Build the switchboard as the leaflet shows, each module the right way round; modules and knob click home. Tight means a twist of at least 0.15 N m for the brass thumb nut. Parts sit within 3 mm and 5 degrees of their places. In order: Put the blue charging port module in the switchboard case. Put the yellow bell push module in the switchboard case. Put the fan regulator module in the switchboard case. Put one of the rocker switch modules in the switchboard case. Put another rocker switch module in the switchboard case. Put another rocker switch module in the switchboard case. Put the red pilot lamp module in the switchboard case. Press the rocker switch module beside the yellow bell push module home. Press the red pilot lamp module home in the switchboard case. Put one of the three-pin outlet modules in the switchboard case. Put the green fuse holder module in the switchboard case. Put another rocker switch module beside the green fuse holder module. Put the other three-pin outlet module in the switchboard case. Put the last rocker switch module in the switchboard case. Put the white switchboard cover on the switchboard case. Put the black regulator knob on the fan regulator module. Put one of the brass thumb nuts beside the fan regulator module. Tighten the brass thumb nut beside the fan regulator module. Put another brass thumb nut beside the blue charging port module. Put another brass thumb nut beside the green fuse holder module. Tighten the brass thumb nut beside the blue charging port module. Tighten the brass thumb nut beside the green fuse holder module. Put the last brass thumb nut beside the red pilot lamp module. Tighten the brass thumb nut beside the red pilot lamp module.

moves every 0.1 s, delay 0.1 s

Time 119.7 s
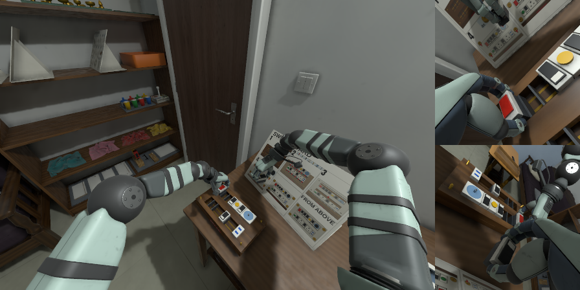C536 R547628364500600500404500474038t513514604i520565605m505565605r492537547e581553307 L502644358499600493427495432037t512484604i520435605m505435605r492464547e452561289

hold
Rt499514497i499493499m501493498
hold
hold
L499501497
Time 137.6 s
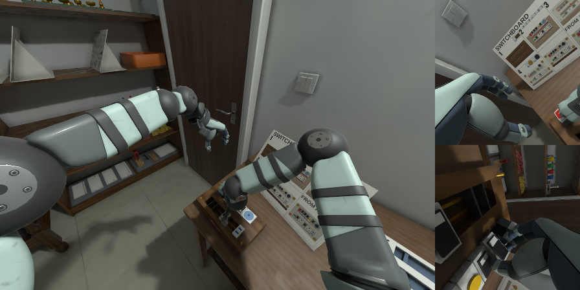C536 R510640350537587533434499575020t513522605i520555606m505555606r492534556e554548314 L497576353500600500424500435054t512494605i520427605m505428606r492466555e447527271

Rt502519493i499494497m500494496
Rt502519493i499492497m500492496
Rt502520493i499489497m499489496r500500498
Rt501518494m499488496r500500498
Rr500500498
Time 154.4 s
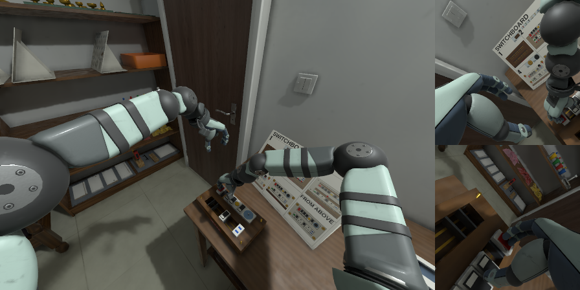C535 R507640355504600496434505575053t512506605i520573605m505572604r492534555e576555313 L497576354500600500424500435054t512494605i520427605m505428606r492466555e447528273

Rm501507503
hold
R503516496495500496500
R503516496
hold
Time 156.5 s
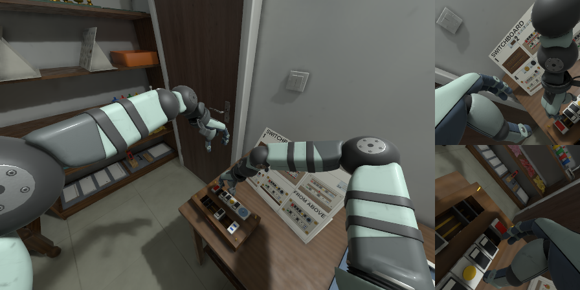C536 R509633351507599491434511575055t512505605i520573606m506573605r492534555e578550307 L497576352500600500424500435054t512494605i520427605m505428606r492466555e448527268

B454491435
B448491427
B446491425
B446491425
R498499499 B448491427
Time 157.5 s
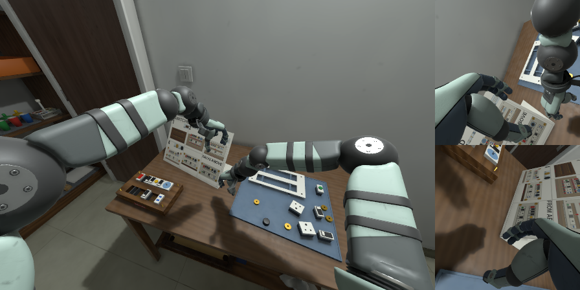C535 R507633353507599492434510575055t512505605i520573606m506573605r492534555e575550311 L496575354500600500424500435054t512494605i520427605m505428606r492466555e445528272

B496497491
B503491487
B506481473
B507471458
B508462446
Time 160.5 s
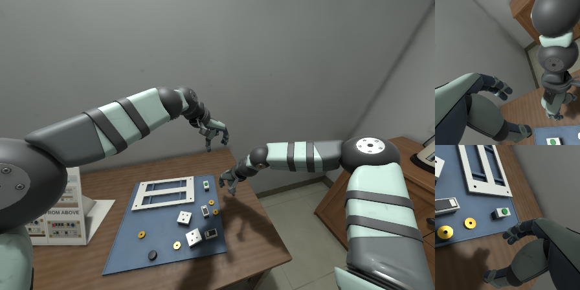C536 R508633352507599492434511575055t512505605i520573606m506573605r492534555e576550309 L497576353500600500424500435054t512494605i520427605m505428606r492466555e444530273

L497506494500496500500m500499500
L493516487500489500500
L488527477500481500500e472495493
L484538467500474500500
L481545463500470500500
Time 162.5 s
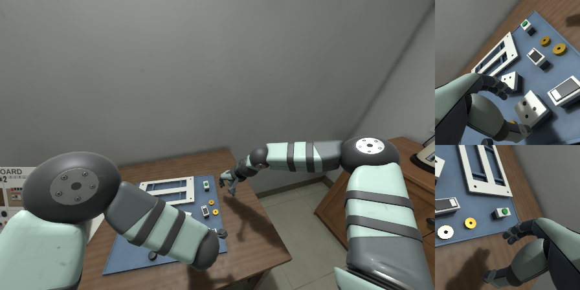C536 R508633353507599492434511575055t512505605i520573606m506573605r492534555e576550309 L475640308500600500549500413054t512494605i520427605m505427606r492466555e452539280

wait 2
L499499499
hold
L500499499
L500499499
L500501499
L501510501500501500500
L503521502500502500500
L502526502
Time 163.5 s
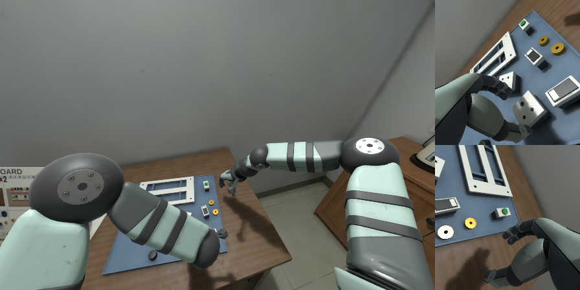C536 R508633353507599492434511575055t512505605i520573606m506573605r492534555e576550309 L475644309500600500547500412054t512494605i520427605m505427606r492466555e454542282

L501524500
L500514499
L499505498500500500500
hold
Lt500499500i500502500m500502500
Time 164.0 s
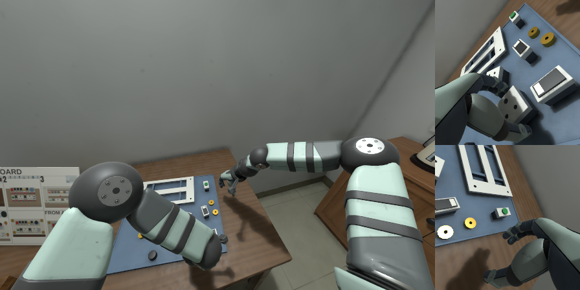C536 R508633353507599492434511575055t512505605i520573606m506573605r492534555e576550309 L476651309500600500547500412054t512494605i520427605m505427606r492466555e456547284

Lt500495500i500506500m500505500
Lt500492500i500509500m500509500
Lt500489500i500510500m500511500
Lt500495500i500505500m500505500
Lt500500499i500501500m500501500
Lt501494499i500502500m500502499r500500499
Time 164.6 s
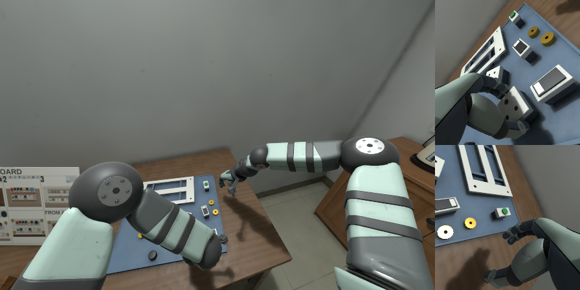C536 R508633353507599492434511575055t512505605i520573606m506573605r492534555e576550309 L476651309500600500547500412041t512489605i520435605m505435606r492466555e456547284

Lt501488498i499504499m500505498r500500498
Lt501485498i499506499m500506498
Li499507499r500500497
Lt501485498i500508499m500508498
Lr500500498
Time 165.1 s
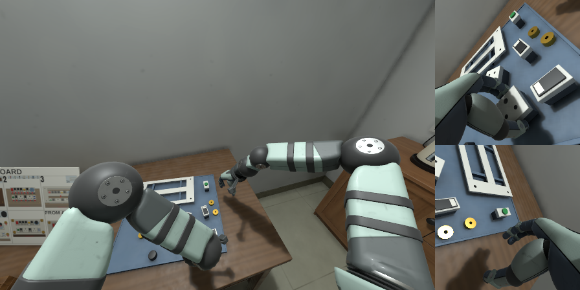C536 R508633353507599492434511575055t512505605i520573606m506573605r492534555e576550309 L476651309500600500547500412038t513487604i520436605m505436605r492466552e456547284

Lr500500498
Lr500500498
hold
L500496499r500500498
L500482499
R497499497500501500500 L497465499
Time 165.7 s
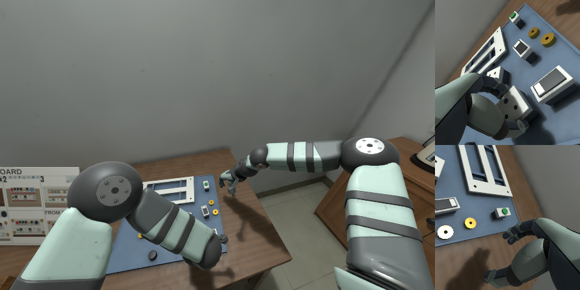C536 R508633352507599492434511575055t512505605i520573606m506573605r492534555e576550309 L476648309500600500547500412038t513487604i520436605m505436605r492466549e456545283

R486498489502506501500 L488452497500501500500t500485498r500499499
R472498479503511502500 L476450495e458464477
R457499469505517502500 L457464492500502500500e444474479
R449502465506521502500 L441483491500503500500
R456510470505518502500 L434495490500504500500t501485498r499499499
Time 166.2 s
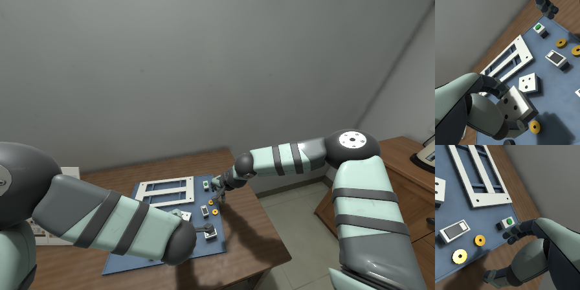C536 R492633342502600497452504588055t512505605i520573606m506573605r492534555e559546312 L459629307500600500544500410038t512487604i520436605m505436605r492465548e432530272

R470516479503513502500 L434499490500504500500
R487512489502507502500 L436499489500503500500e421514464
R497504495 L436499490500503500500
R501500498 L436499490500503501500
L434499489500504501500
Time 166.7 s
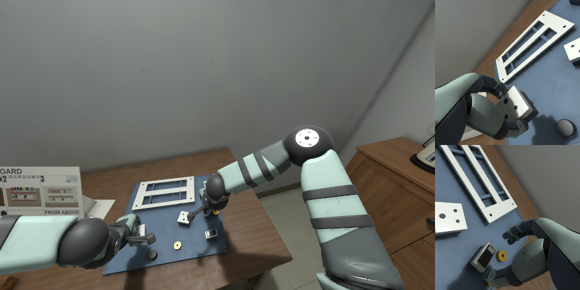C536 R485638336500600500463500593055t512505605i520573606m506573605r492534555e546546313 L426628302500600500539500408038t512487604i520436605m505436605r491464547e394538250

L434499489500504500500
L435500489500504500500
L436500490500504501500e471563433
L436500490500504501500
L437500490500504501500
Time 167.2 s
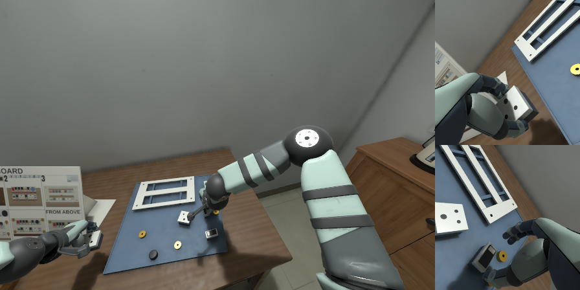C536 R485638336500600500463500593055t512505605i520573606m506573605r492534555e547547314 L392628297500600500532500405038t512487604i520436605m505436605r491464547e374568213

L438500489500504501500
L446500490500503501500
L458500492500502501500
L477499496
L492498498500501501500
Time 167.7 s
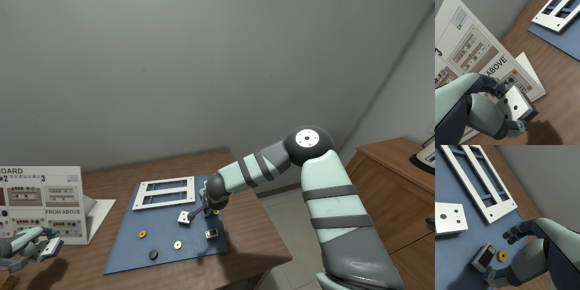C536 R485638336500600500463500593055t512505605i520573606m506573605r492534555e547547314 L367629293500600501528500404038t512487604i520436605m505436605r491464547e375584203

Lt502485498i499508499m500507499r500499500
hold
hold
hold
R502500500 L503499500
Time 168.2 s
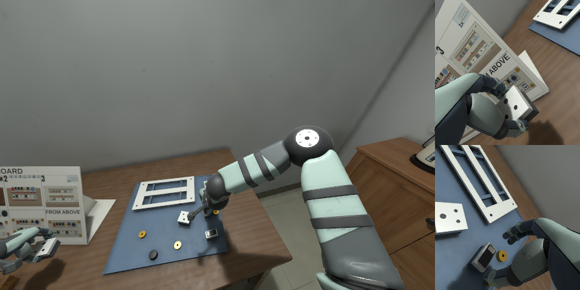C536 R485638336500600500463500593055t512505605i520573606m506573605r492534555e547547314 L366629293500600500527500404038t513487605i520436605m505436606r491464547e374584203

hold
L503498499
hold
hold
hold
R500511499
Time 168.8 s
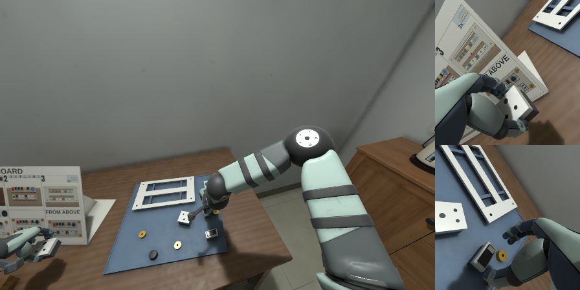C536 R485638337500600500463500593055t512505605i520573606m506573605r492534555e547547314 L367629293500600500527500404038t513487605i520436605m505436606r491464547e374584203

R498522499500499499500
R498528499
R499525499e494520508
R501515499 L501499499
hold
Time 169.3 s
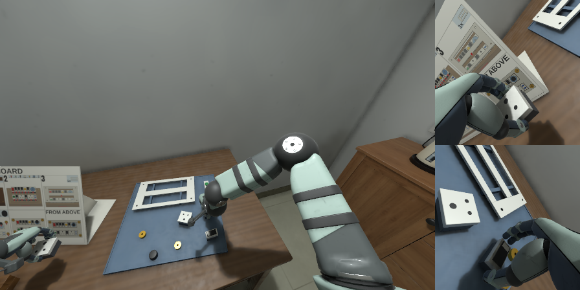C536 R484649336501600500462500593055t512505605i520573606m506573605r492534555e543555317 L367629293500600500527500404038t513487605i520436605m505436606r491464547e375584203

hold
Rt500501500m500498500
Rt500505500i500496500m500495500
Rt500508500i500493500m500491500
Rt500511500i500490500m500489500
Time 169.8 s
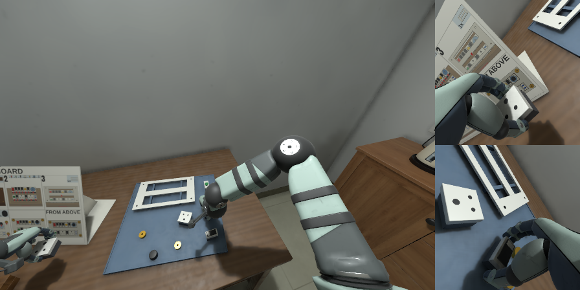C536 R484649336501600500462500593051t512507605i520571606m506571605r492534555e543555317 L367629293500600500527500404038t513487605i520436605m505436606r491464547e374584203

Rt500509500i500490500m500495500
Rt500498500i500495500m499500500
Rt501503499i500499499m500498499
Rt501509499i500498499m500495499r500500498
Rt502517498i499496499m500492498
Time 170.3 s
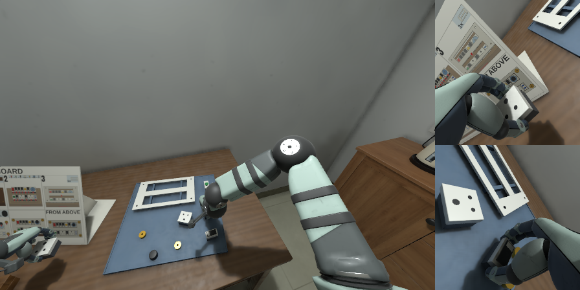C536 R484649336501600500462500593042t512510604i520565605m505565605r492534555e543555317 L367629293500600500527500404038t513487605i520436605m505436606r491464547e374584203

Rt501515498i499494499r500500497
Rt501515498i499492499m500492498
Rr500500498
Rr500500498
Rr500500498
hold
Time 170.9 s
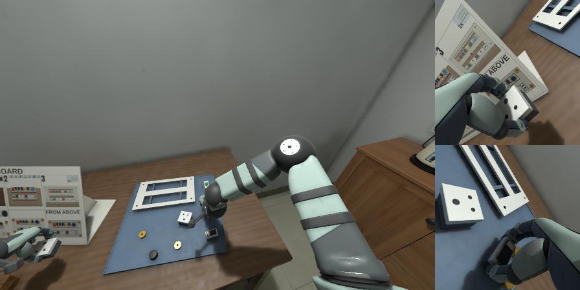C536 R484649336501600500462500593039t513513605i520564605m506564605r492534550e543555317 L367629293500600500527500404038t513487605i520436605m505436606r491464547e374584203

Rr500500498
hold
R501497499 L500499498
R501483499r500501498 L492499488e502507492
R501468499 L481499476501500501500e506518482
R501460499 L470499464502500501500e510526474
R501461499 L464499457503500501500e512522472
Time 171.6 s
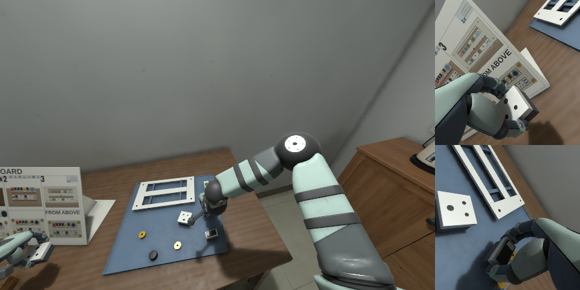C536 R484641336501600500462500593039t513513605i520564605m506564605r492535547e546548314 L361629286499600501527502404038t513487605i520436605m505436606r491464547e377591196

R501475499t500515497r500501500 L461500454503500501500e513513471
L461499454503501502500e512502472
L461498454503501502500e511496475
L462498455503500502500e509492479
L461500455503500502500e507489484
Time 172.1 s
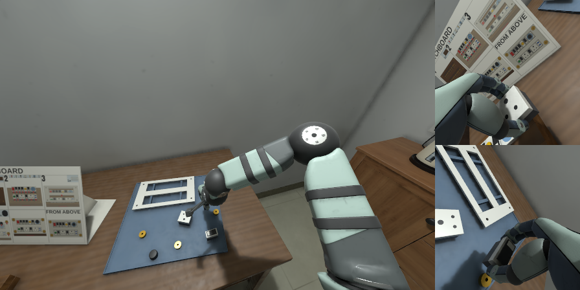C536 R484633337501600500462500593038t512513604i520564605m506564605r492536547e547544312 L341629263498600507526508404038t513487605i520436605m505436606r491464547e383593183

L463504456503500502500e503490490
L473511468502500502500
L484518480
L493514491500500501500
hold
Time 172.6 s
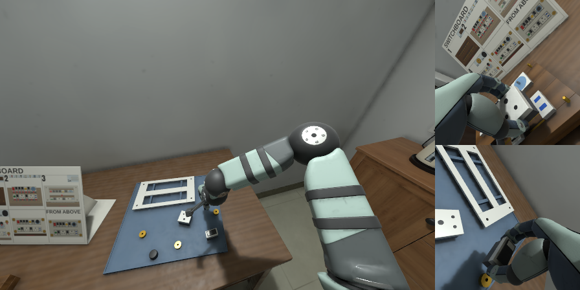C535 R484633337501600500462500593038t512513604i520564605m506564605r492536547e548544313 L326634247495599511525512404038t513487605i520436605m505436606r491464547e385591180

hold
hold
hold
L498500503501501501500
L496501507501503502500
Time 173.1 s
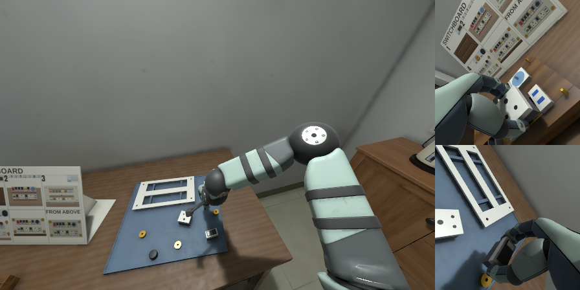C535 R484633337501600500462500593038t512513604i520564605m506564605r492536547e547544313 L325635247495599512525513404038t513487605i520436605m505436606r491464547e385591180

L496503507
L498505504501502501500
L500507501
L500508500
L501509499
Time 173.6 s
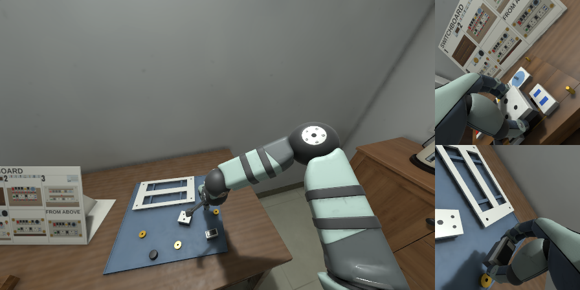C535 R484633337501600500462500593038t512513604i520564605m506564605r492536547e548544313 L324639249494599513522514403038t513487605i520436605m505436606r491464547e384591182

Rt502515498m499492498 L501507500
L501504500
L501502500
L502500500500500499500
L503500499
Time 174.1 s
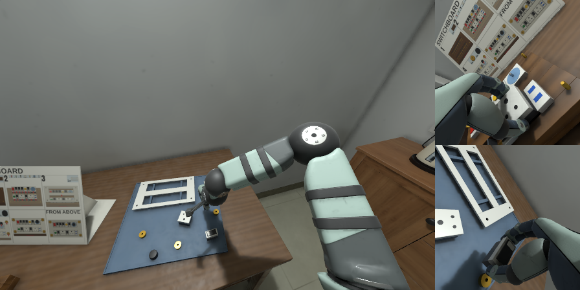C535 R484633337501600500462500593039t513513604i520564605m505563605r492536547e548544313 L324641249494599513522514403038t513487605i520436605m505437606r491464547e384591182

L502500499501500497500t500485497
L501500498501500496500
L500500497501500496500
L500501496500500497500
L501501498
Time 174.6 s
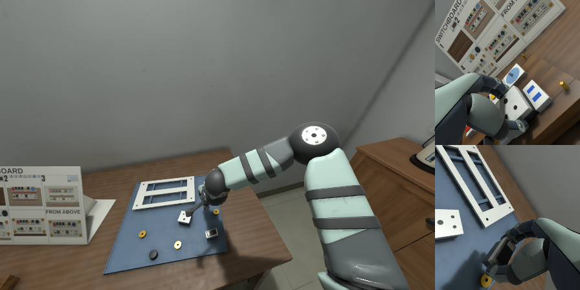C535 R484633337501600500462500593039t513513604i520564605m505563605r492536547e548544313 L324642249500599514523514404038t512487604i520436605m505436606r491464547e383590183

L501501500498500499500
L501502502495500499500
L501503503492500499500
L501504503492500499500
Rt500515497i500494499 L501504502494500499500
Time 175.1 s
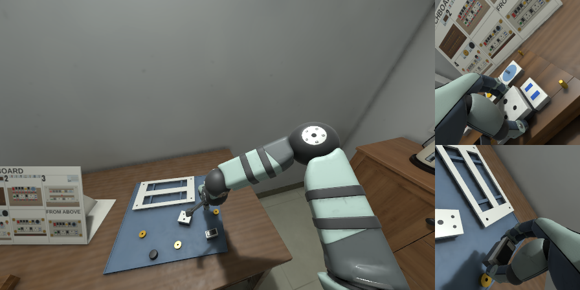C535 R484633337501600500462500593039t513513604i520564605m505563605r492536547e547544313 L323644250502600505523505403037t512487604i520437605m505437605r491464547e380588188

hold
hold
hold
L501500499
L502499498t502489499i500505499m500504499
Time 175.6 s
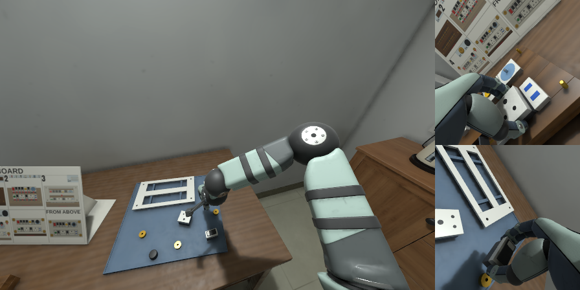C535 R484633337501600500462500593038t512513604i520564605m505564605r492536547e547544313 L323644250502600502523502403037t512487604i520437605m505437605r491464547e379587189

L502499498t501496500i500502500m500502500
Lt500501500i499500500m500500499
Li500499500m500499500
L502499499t500501500
Lt500501500i500499500m500499500
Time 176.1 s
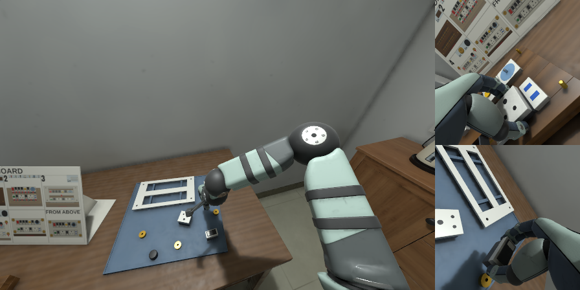C535 R484633337501600500462500593038t512513604i520564605m505564605r492536547e548544313 L324644249502600502523502403041t512489604i520435605m505435605r491464547e380587188

Lt500503500i500497500m500497500
Lt500506500i500492500m500491500r500501502
Lt500509500i500490500m500489500r500502505
Lt501508500i500491500m500491500r501502505
Lt501504500r501502506
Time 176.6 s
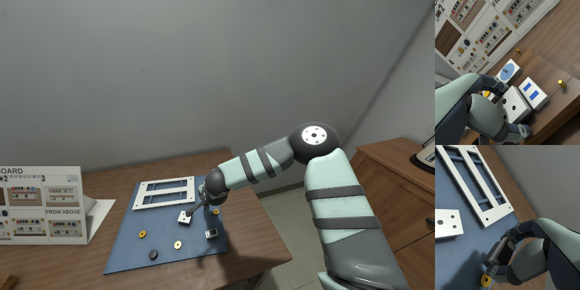C535 R484633337501600500462500593038t512513604i520564605m505564605r492536547e548544313 L324644249502600502523502403059t512497604i520426605m505425605r491465551e380587188

hold
L501498499
L501495499
L501492499r500500501
L501488500
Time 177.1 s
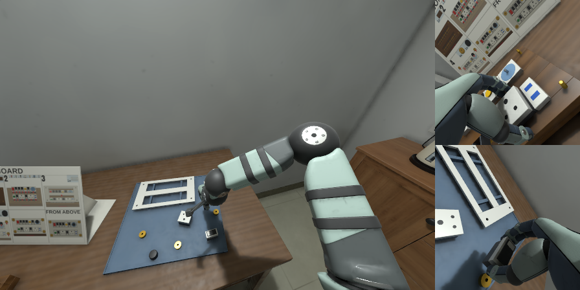C535 R484633337501600500462500593038t512513604i520564605m505564605r492536547e548544313 L324642249502600502523502403062t513498604i520424605m505424605r492467555e380587188

L502486499t500497500i500502500m500502500
L502485498499500501500i500501500m500501500
L503487495497501501500t500493500i500503500m500503499r500500499
L504490488494501501500t500498500i500501500m500501500r499500500
L505494482492501500500t500497500i500501500m500502500
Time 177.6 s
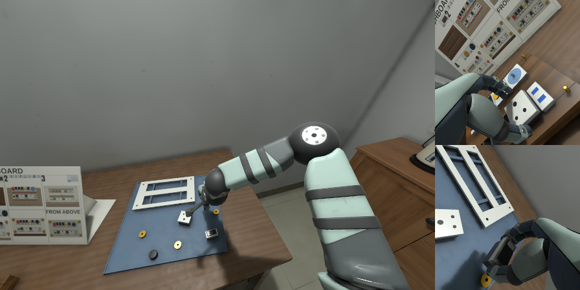C535 R484633337501600500462500593038t512513604i520564605m505564605r492536547e548544313 L324636247501600498522498403054t513493604i520426605m505426605r492467555e380585188

L504497482493501499500t500501500i500501500e500491500
L504497487495501499500e500491500
L503498493m500501500r501500500
L502499497499500500500i500501500
hold
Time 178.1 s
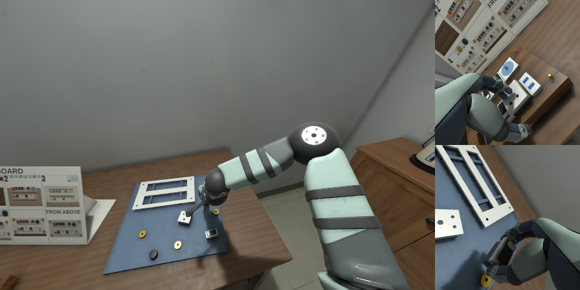C535 R484633337501600500462500593038t512513604i520564605m505564605r492536547e547544313 L325636241502599490521490403054t513494604i520427605m505427605r492467555e380583188

L501499500
L501499500
L501502500
L502506500
L502510499e501497497
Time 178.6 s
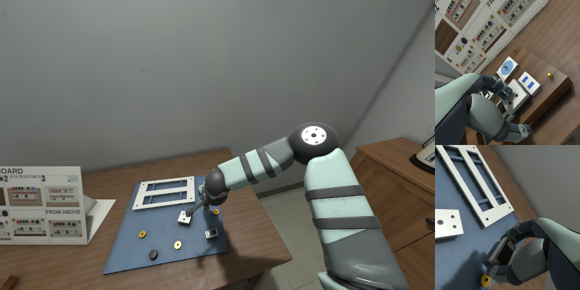C535 R484633337501600500462500593038t512513604i520564605m505564605r492536547e547544313 L325637241502599490521490403054t513494604i520427605m505427605r492466555e380583188

L501513498
L501516496
L501517496
L501517496
L500514496
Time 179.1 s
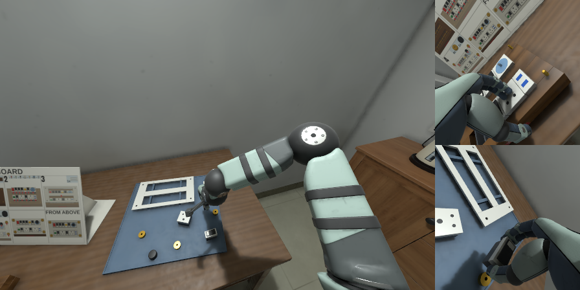C535 R484633337501600500462500593038t512513604i520564605m505564605r492536547e546544313 L324641242501600493521493402053t513494604i520428605m505428604r492466555e379583186

Lm500499501
hold
Lm500498502
hold
R500497499500499500500 L501510495t500501500i501499501m500497502
R509490500500495500500 L504496497i501498501
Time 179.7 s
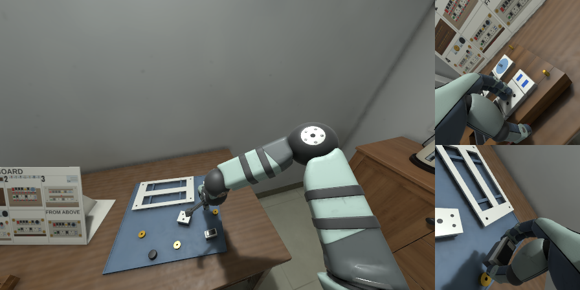C535 R484633337501600500462500592038t512513604i520564605m505564605r492536547e546544313 L324641242501600494521494402053t513494604i520428605m505428605r492466555e380583186

R522483500500490500500 L510482503
R543486500499481500500 L527476519m500498501e503495495
R561493500499473501500 L544478532499500501500i500501499m500501499e505498491
R570498500500469502500 L554487540500500501500i499501500e504503494
R566499501500469501500 L554495542e500503501
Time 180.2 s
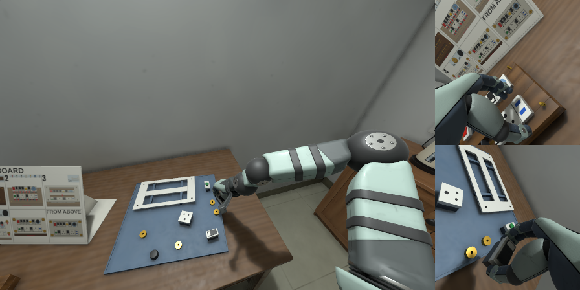C535 R508628337500600500431500572038t512513604i520564605m505564605r492536547e586549304 L340633253501600491521490403055t513495604i520427605m505426606r492466555e382583182

R552499501500474500500 L552500541501501500500
R538499501501480500500 L550501541502501499500
R522500500501489500500 L550501541
R509500500500496500500 L552500542502500500500
L553500541
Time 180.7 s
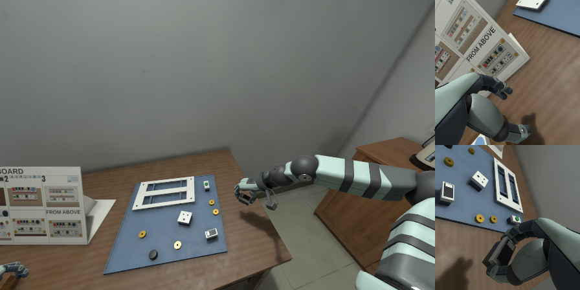C535 R525628338500600500413500549038t512513604i520564605m505564605r492536547e604559293 L367634275501600492521492402055t513495604i520427606m505426605r492466555e378583190

L553499541
Rt499515498m500492498 L553499542501501500500
L552498541502501500500
L552499540
L553499541
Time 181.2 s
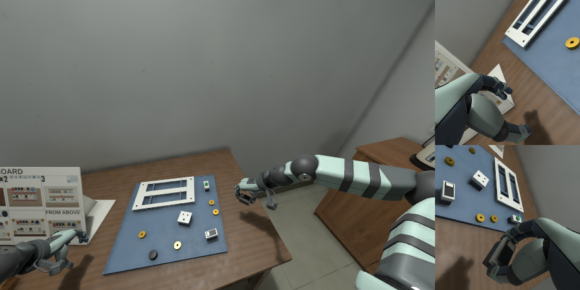C536 R525628338500600500413500549038t511513604i520564605m505564605r492536547e604559293 L395634297501600494520494402055t513495604i520427606m505426605r492466555e372577216

R501499499 L552499541501500500500
Rt502515498 L552499541502500500500e514491570
L553499541e522489569
L554500541e530486568
L552498541501501500500e537479561
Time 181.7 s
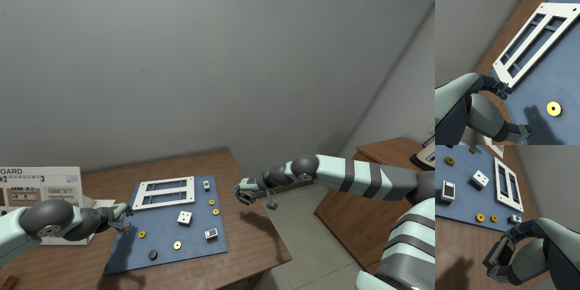C536 R525628338500600500413500549038t512513604i520564605m505564605r492536547e604559292 L422634319501600496520496402055t513495604i520427606m505426605r492466555e381569252

L552499541502501500500e542484556
L552498541e546492552
L552499540e548498546
L552499540501501500500e551501541
L553500541502501500500
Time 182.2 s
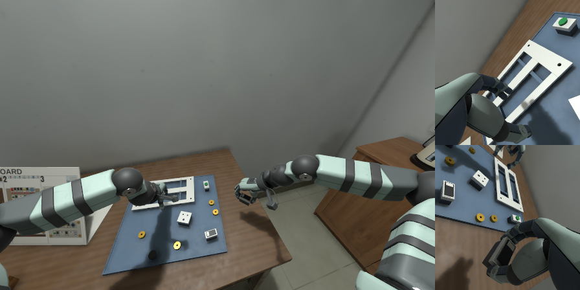C536 R525628338500600500413500549038t512513604i520564605m505564605r492536547e604559292 L449633341500600497519497402055t513495604i520427606m505426605r492467555e405564278

L552499540
L552499540
L551500540502501500500
L549502539
Rt502515498i499494500 L539509532502500501500e560520509
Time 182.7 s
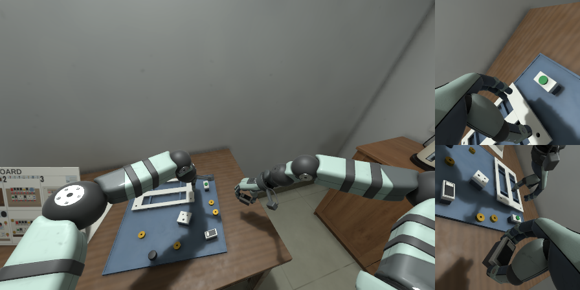C536 R525628338500600500413500549038t512513604i520564605m505564605r492536547e603559292 L476634363500600499517499402055t513495604i520427606m505426605r492466555e437566291

L527515522e546524504
L512512510
hold
hold
L498499498
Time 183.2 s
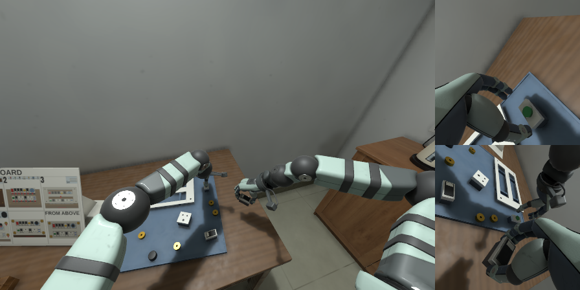C536 R525628337500600500413500549039t513513604i520564606m505563605r492536547e603559292 L483639369499600500518500402055t513495604i520427606m505426605r492467555e449573292

hold
hold
L498500498
hold
L498500498
